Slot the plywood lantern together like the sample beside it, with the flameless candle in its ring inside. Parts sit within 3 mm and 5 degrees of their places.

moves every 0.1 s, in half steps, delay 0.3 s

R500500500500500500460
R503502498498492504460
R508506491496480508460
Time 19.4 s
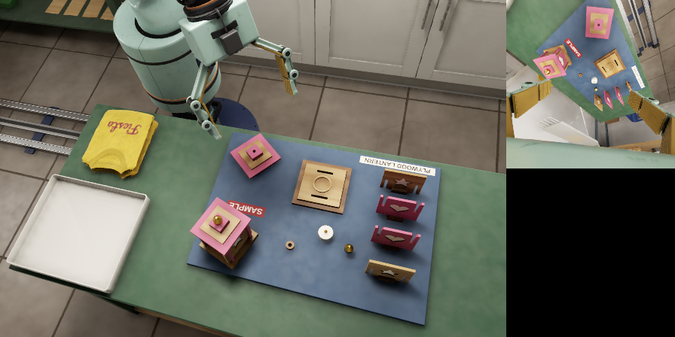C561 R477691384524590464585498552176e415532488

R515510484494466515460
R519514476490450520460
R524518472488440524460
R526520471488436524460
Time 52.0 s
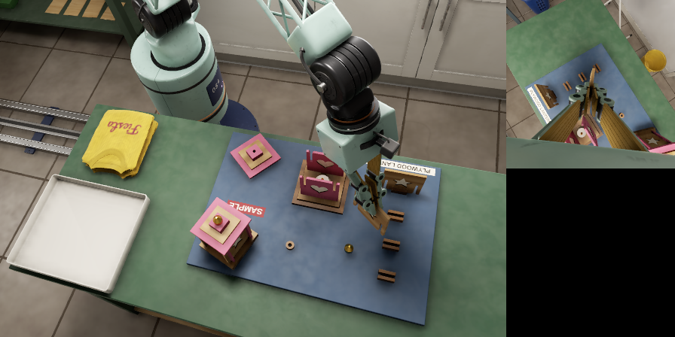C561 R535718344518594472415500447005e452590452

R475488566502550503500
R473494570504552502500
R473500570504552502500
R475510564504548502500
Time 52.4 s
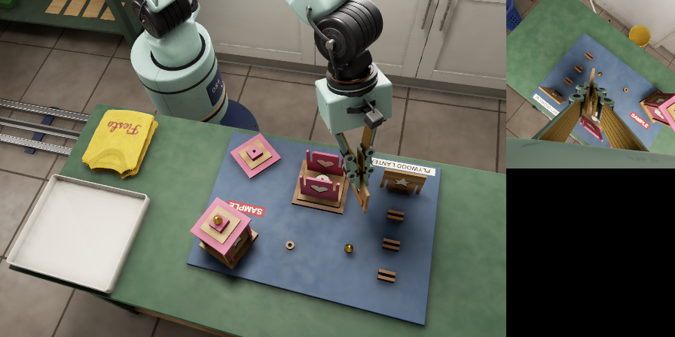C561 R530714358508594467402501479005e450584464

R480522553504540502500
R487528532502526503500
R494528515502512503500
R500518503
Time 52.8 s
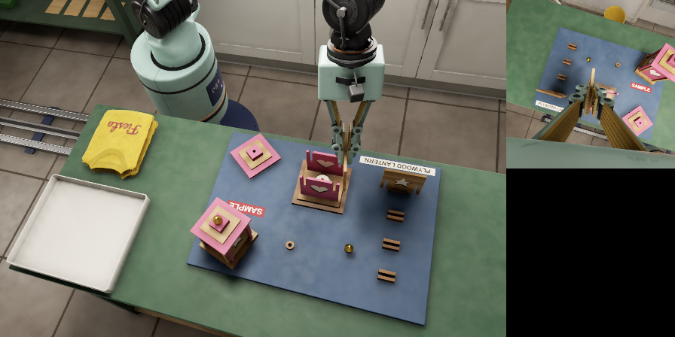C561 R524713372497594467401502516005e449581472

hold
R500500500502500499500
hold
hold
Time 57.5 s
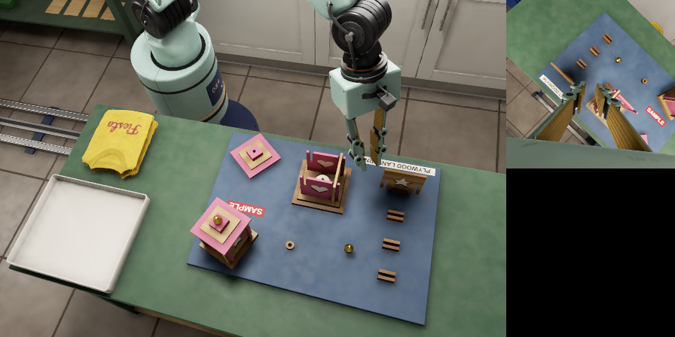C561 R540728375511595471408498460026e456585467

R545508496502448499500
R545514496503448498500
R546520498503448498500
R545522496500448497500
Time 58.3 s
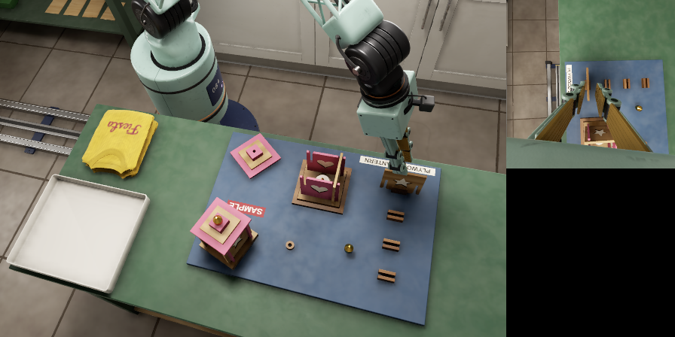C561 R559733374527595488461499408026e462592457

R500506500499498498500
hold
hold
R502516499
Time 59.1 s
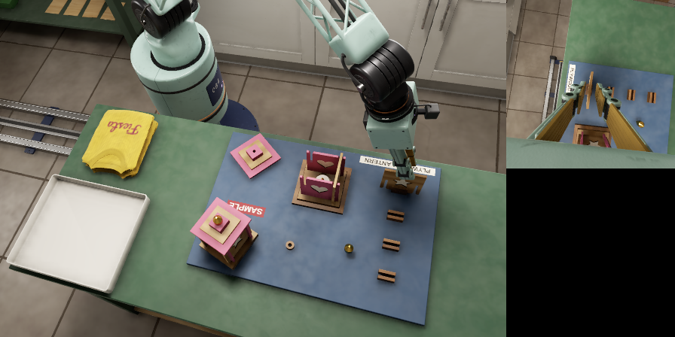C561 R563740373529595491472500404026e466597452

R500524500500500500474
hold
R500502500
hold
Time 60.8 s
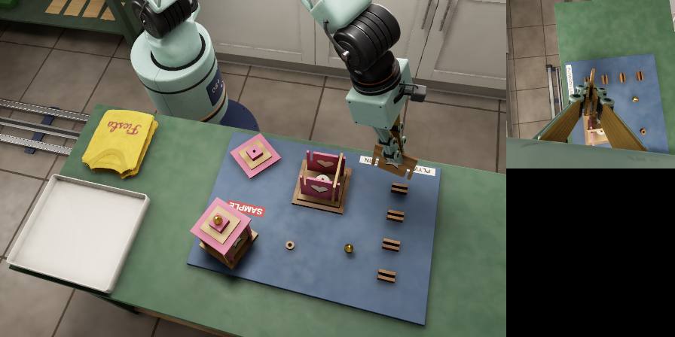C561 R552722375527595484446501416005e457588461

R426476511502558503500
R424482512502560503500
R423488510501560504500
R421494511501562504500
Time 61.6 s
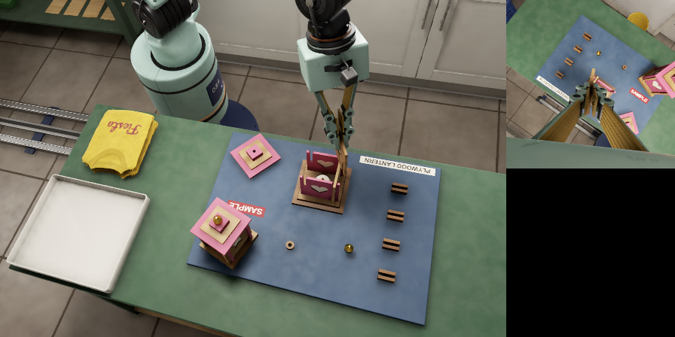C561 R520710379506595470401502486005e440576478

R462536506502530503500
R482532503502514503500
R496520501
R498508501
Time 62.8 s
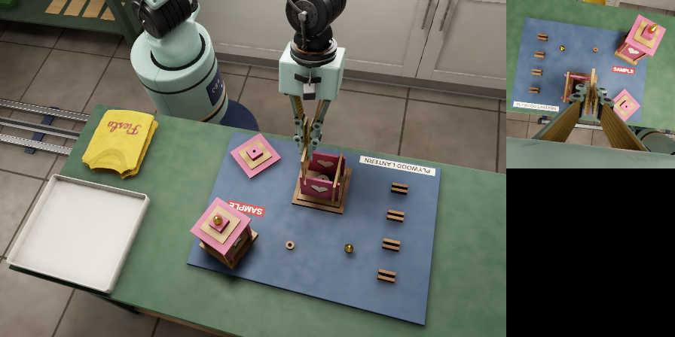C561 R504721382492596472404500528005e440577477

R500548500
R500548500
R500548500
R500548500
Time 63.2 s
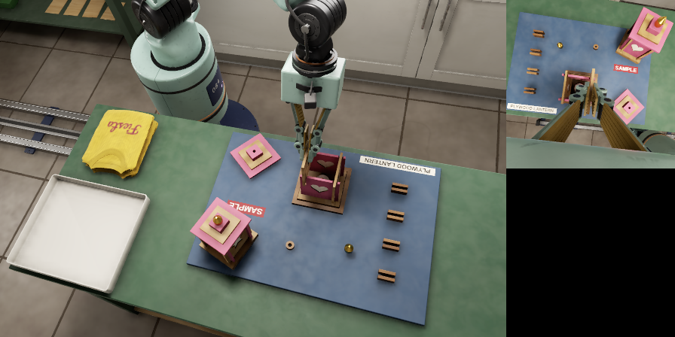C561 R504728382491596472404500528005e443578474

R500548500
R500546500
R500536500
R500526500
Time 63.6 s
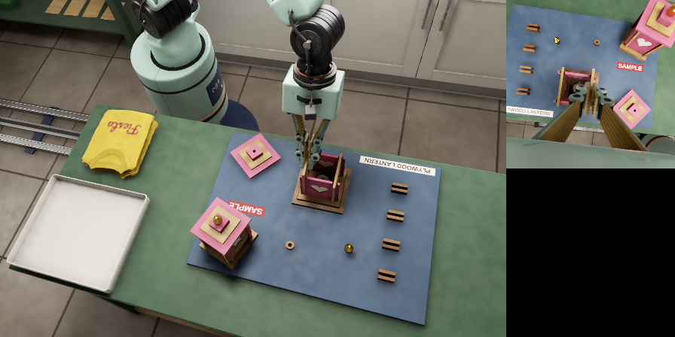C561 R504738381491595471404499528005e447581470

R500518500
R500512500
hold
hold
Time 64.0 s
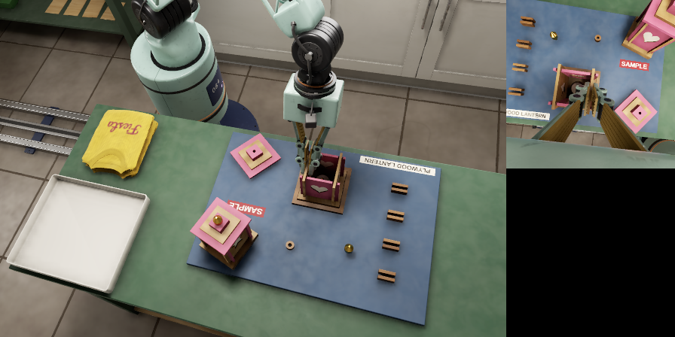C561 R504745382491595471404499528005e450583467

R500500500500500500500
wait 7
R500500500500500500520
hold
hold
hold
hold
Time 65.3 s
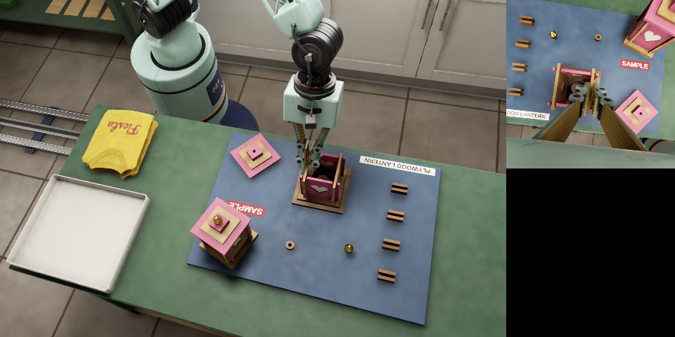C561 R504745382491595471404500528005e451583466

hold
R500496500
R500480500
R497458502500498500500
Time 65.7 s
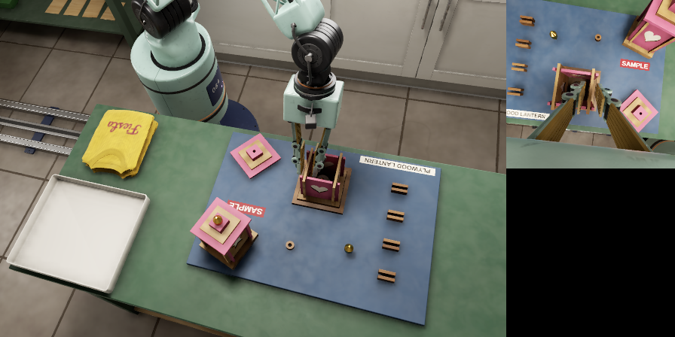C561 R504745382491595471404500528026e451584466

R490430507502492499500
R480418513502486499532
R464432522502478499500
R454462529503470500500
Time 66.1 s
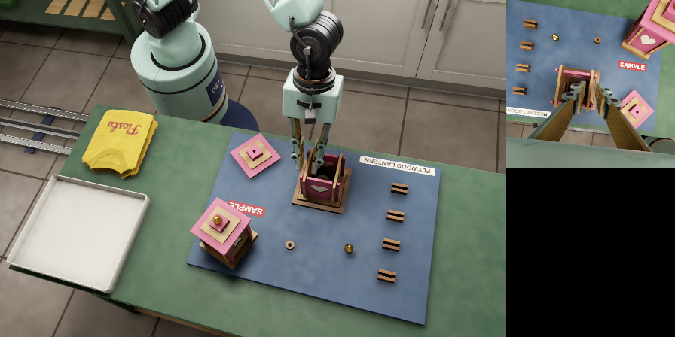C561 R503739382492595471404500527026e448582469

R450490533503466500500
R448506534503464500500
R446520535504464502500
R445530536504464502500
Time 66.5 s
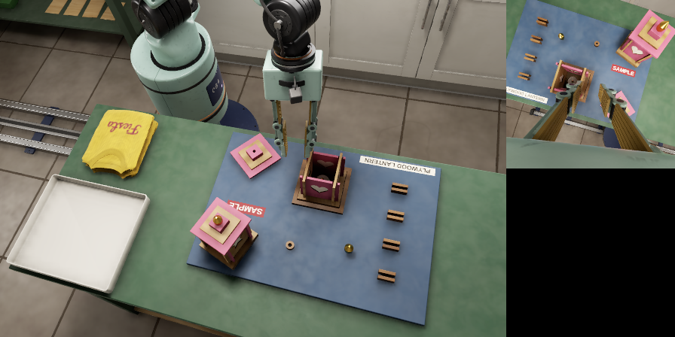C561 R496727387498596471400500508050e435575479

R445540536504466502500
R443544538505466504500
R445550536505464504500
R446554535504464502500
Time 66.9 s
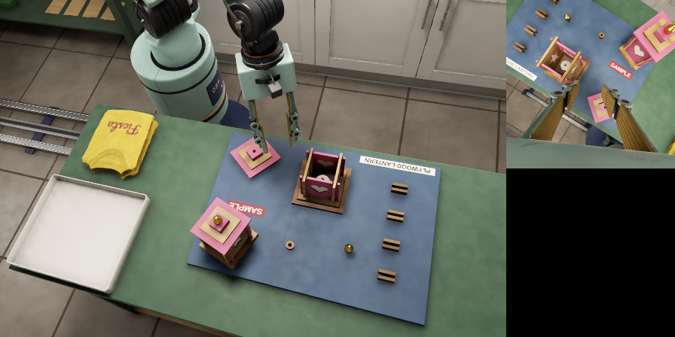C561 R484732394505596473402500481058e426572485

R450558533504466502500
R456558528505472504500
R467550522505480504500
R479538516502486503500
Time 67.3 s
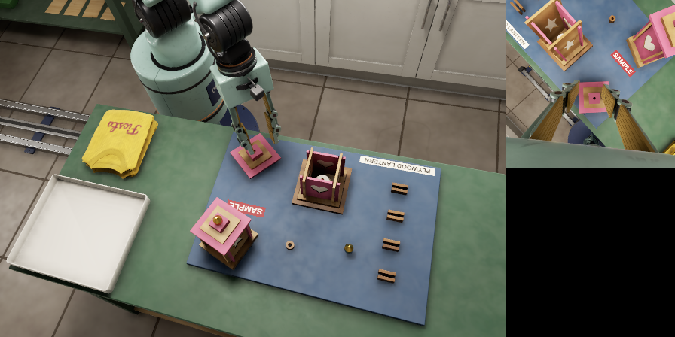C561 R472743402511597477410500456058e421571485

R492520506
hold
hold
hold
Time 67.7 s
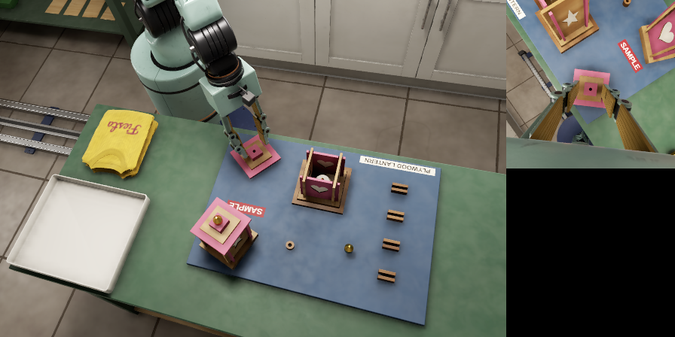C561 R466753406513597481417500444058e422572479

R498512501
R497522502
R498530501
R498528501
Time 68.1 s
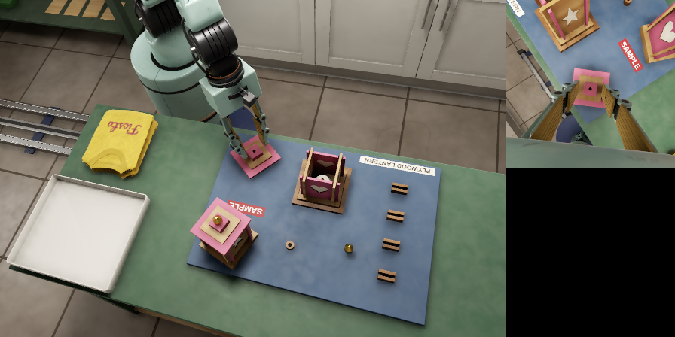C561 R466753406513597481417500444058e422572478

R500522500
R500512500
R500506500
hold
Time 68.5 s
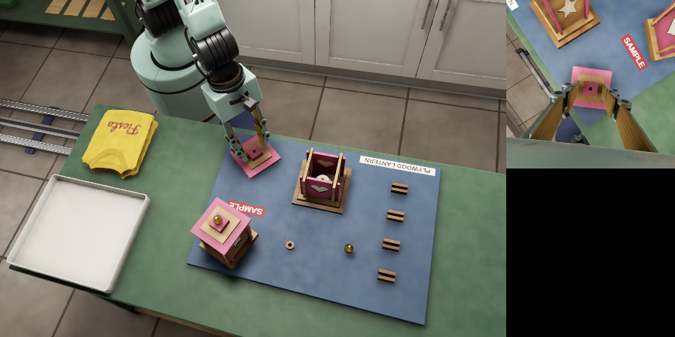C561 R466759406512597481417500444058e425574474

hold
R500500500502500499469
hold
R500500500
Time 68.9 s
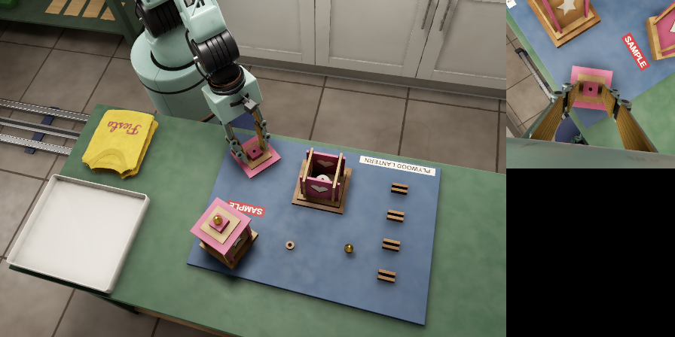C561 R466761406512597481417500444058e426575472

hold
hold
hold
R500496500
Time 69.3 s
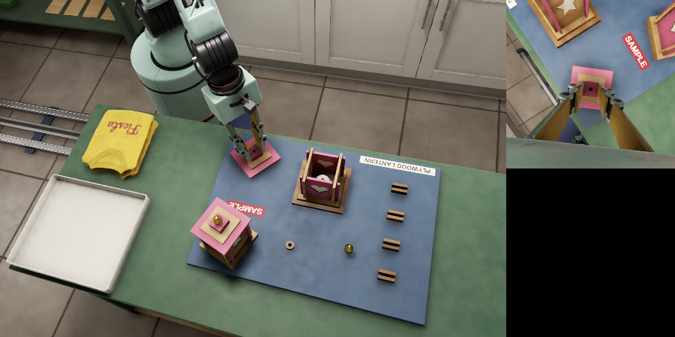C561 R466761406513597482417500444035e426575471

R500474500
R500448500
R508418497500496500500
R519400488500492500500
R536396478501484502500
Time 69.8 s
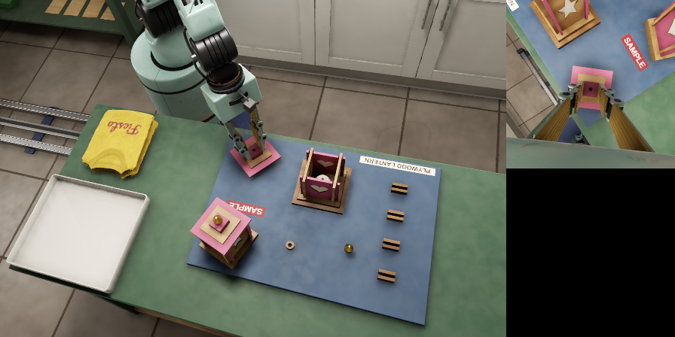C561 R466757406513597482417500444035e425574473

R555408466500476500500
R574426455500468500500
R584440449499464498500
R591458445500462497500
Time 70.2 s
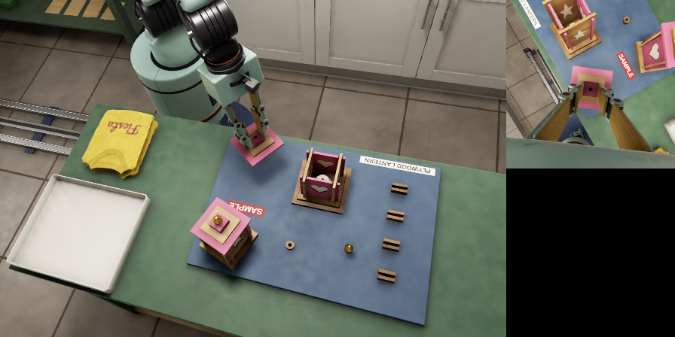C561 R471737403514598482422500437035e417570487

R594472445499460496500
R595488444499460496500
R594498445498460497500
R588512447498462494500
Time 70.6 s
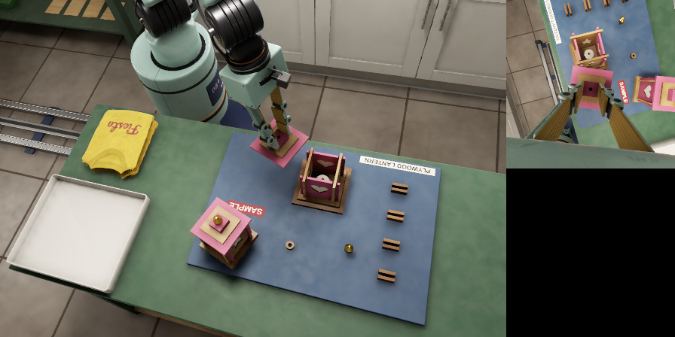C561 R488725393516598488441500419035e421571484

R576518455498468494500
R550526470498478494500
R525526486
R506518495
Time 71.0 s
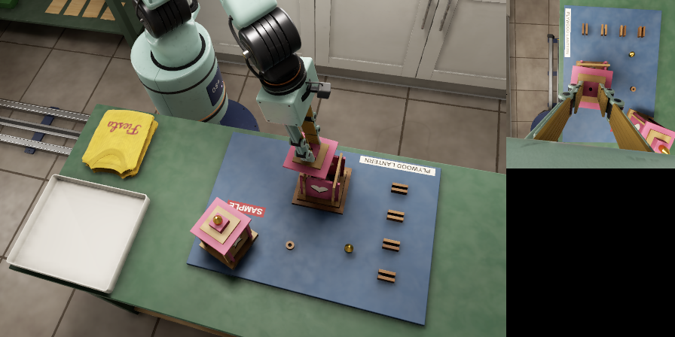C561 R507725382519598493466500406035e432577470

hold
hold
R503500500500498500500
hold
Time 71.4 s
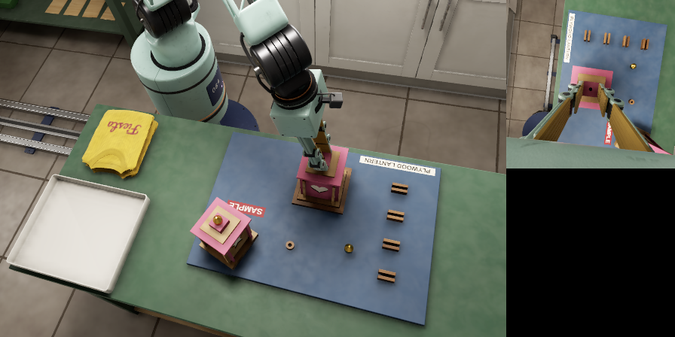C561 R512729379522597494472500404035e437580464

hold
R500506500
R500514500501500502500
R500518500
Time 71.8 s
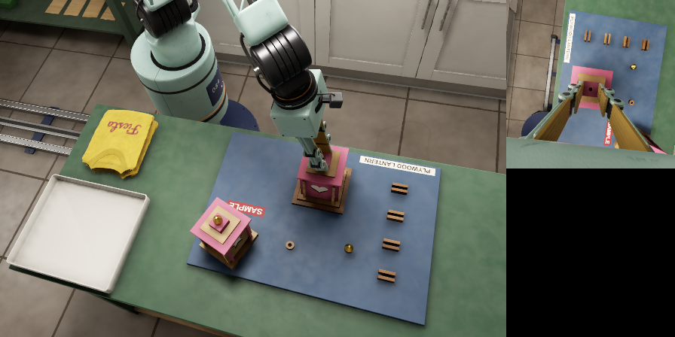C561 R512729379522597494473500404035e437580464

R500516500
R500512500
R500510500
R500506500
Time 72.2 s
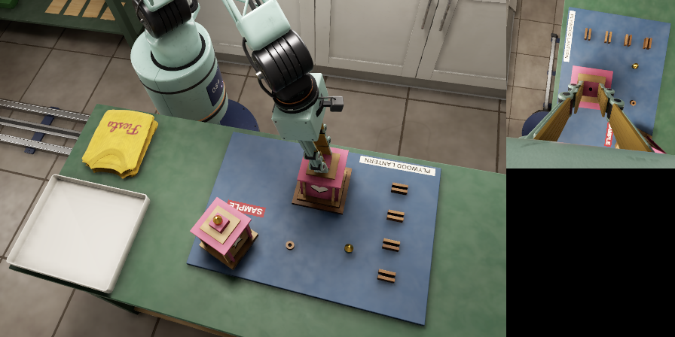C561 R512732379521598495473501404035e438581462

R500506500
hold
R498506501500500500500
hold
hold
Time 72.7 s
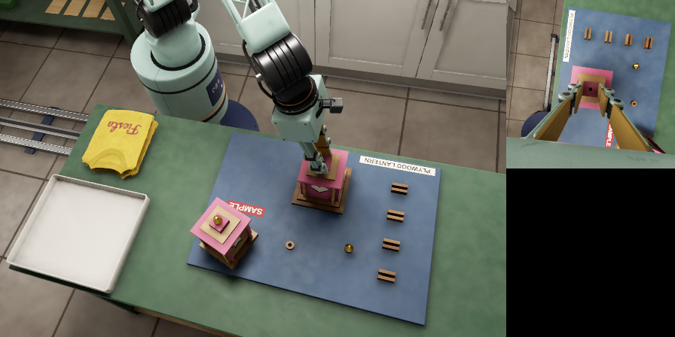C561 R512733379522597494473501404035e439581462

R500500500
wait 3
R500500500500500500519
hold
hold
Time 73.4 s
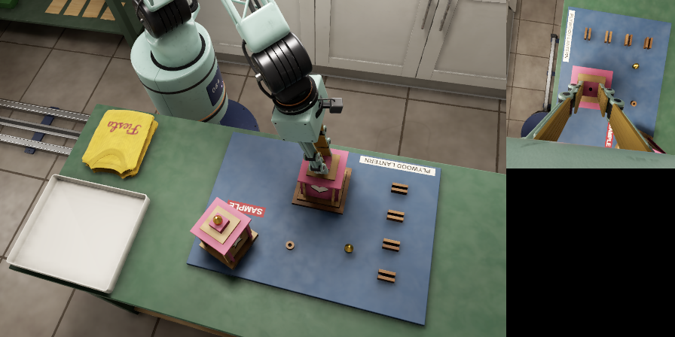C561 R512733379522597494473500404035e438581462

hold
hold
hold
hold
R500486497
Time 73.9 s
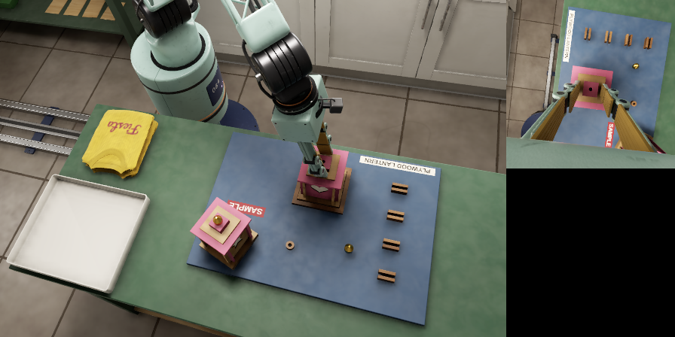C561 R512733379522597494473500404054e438581462

R503468490500504500490
R509454466499512498500
R520454433499522496500
R526470408498528494500
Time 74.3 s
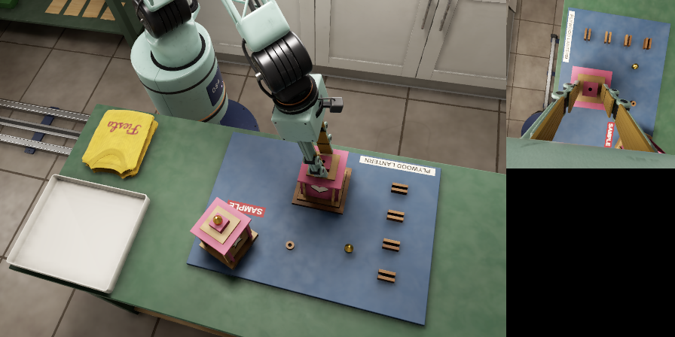C561 R512731379522597494473501404054e438581462

R531490394496532491500
R533514390494536492500
R533534390491536492500
R531554402491532492500
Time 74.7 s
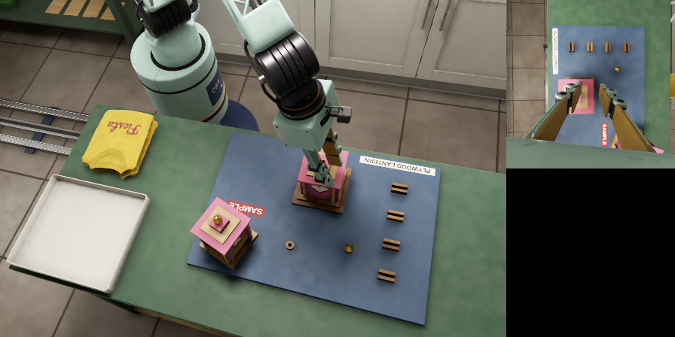C561 R516723364523597490457501410044e439582459

R526570411491530492500
R521586427491524494500
R514596449492516496500
R507586470492510496500
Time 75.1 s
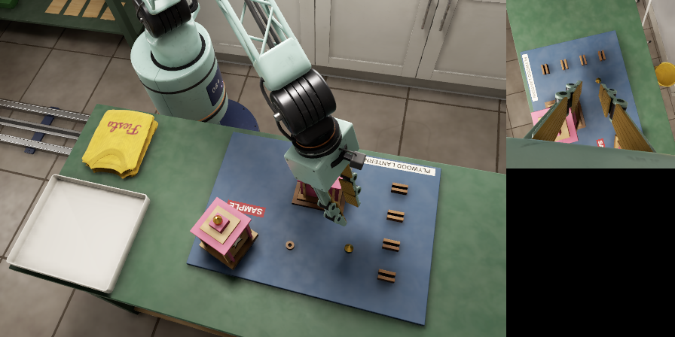C561 R523731342524595482437501423044e446591446

R504570485
R500540497
R499518498497502500500
hold
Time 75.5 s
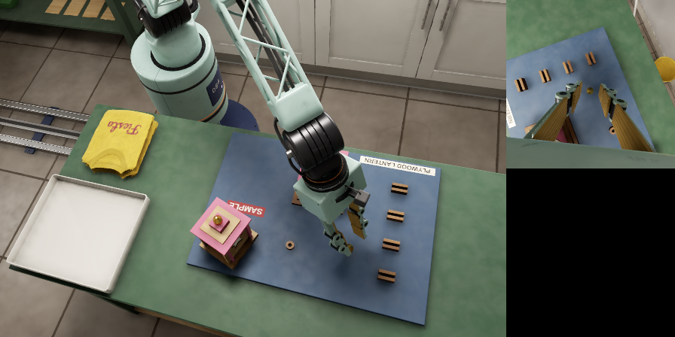C561 R526749333524594477429501430044e453601434

hold
R500516500
R501528502
R503536500
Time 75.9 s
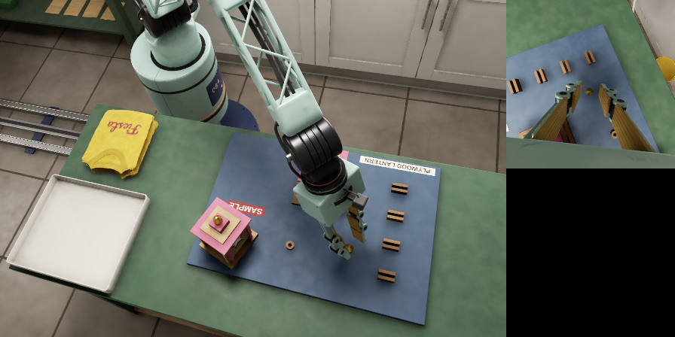C561 R526752332524594475428500430044e454602433

R501532502
R500524500
R500516500
R500506500
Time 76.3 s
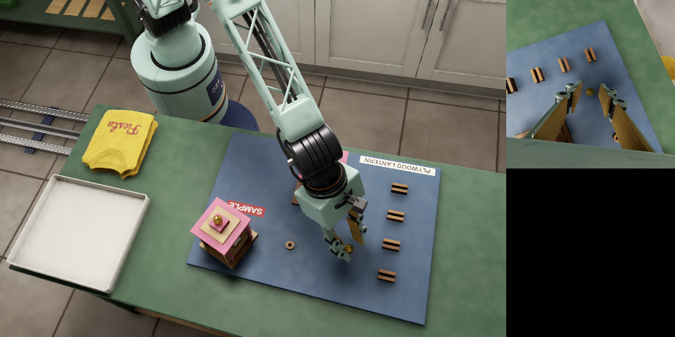C561 R526758333524594475428500430044e455604431

hold
hold
R500500500500500500471
hold
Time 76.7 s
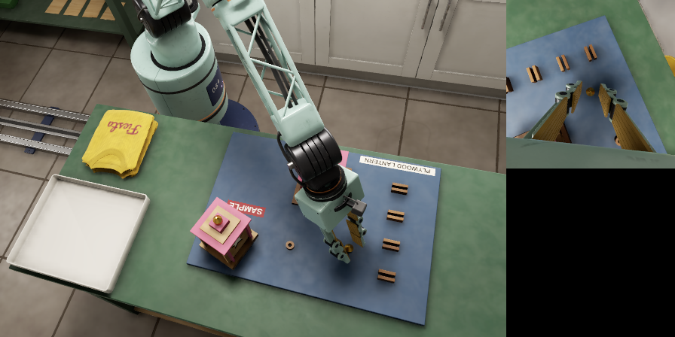C561 R526761333524594475428500430044e456606429

hold
hold
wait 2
R500488500
R498468501
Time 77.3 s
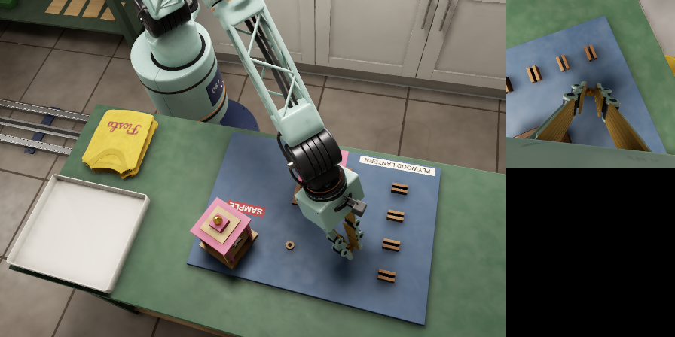C561 R526761333524594475428500430021e456606429

R497442510
R494420522
R489408538
R484410555
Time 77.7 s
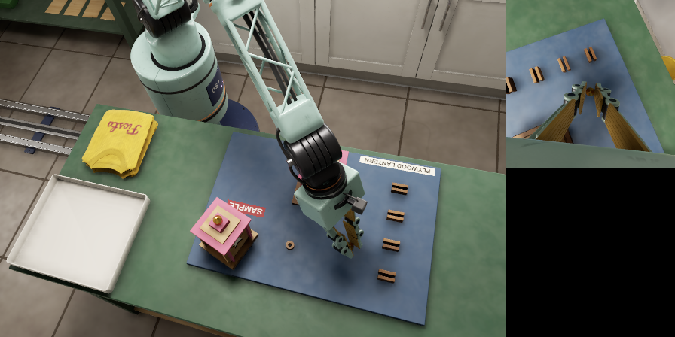C561 R526757333524594475428500430021e456604431

R480418567
R479426576
R478434581
R475442586
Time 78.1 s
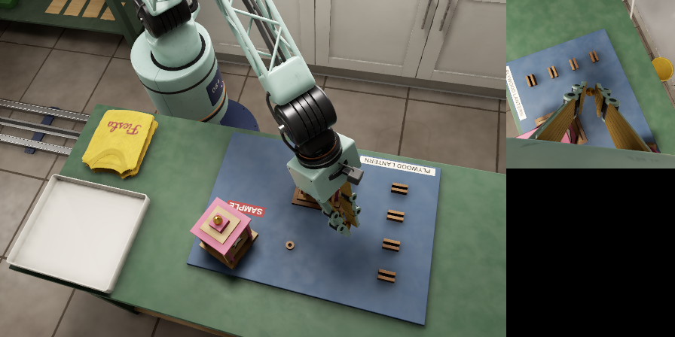C561 R523738342525593474428500430021e449594443

R474448592
R473458595
R474476589
R477498577
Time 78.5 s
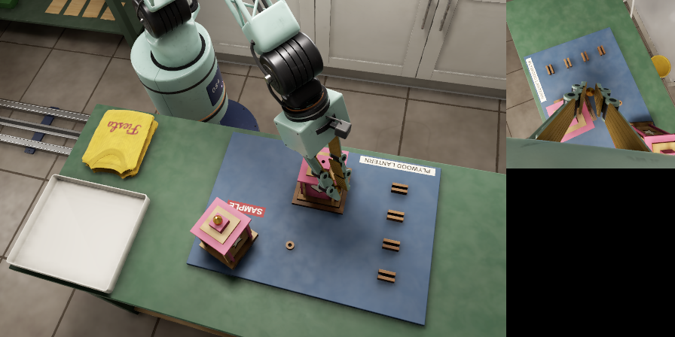C561 R518724359525593473428499430021e440583460

R485516554
R493524528
R499524508
hold
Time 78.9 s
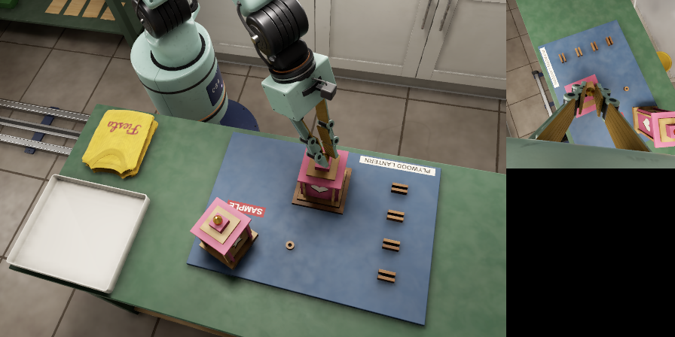C561 R513720377525593473428499430021e432575475

hold
hold
hold
R500502500
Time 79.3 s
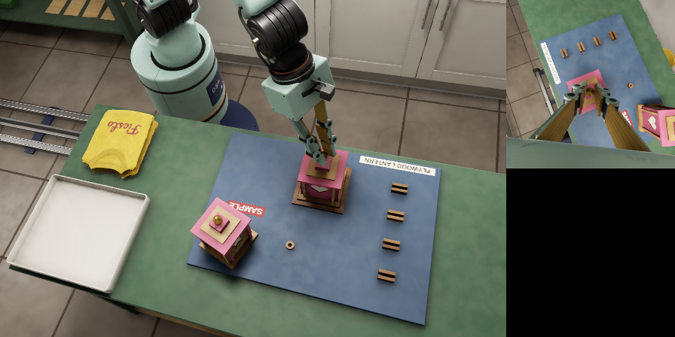C561 R513724379524594475428500430021e433576475

R502508499500500497500
R503512498
R500512497500500497500
R500510500
R500512500
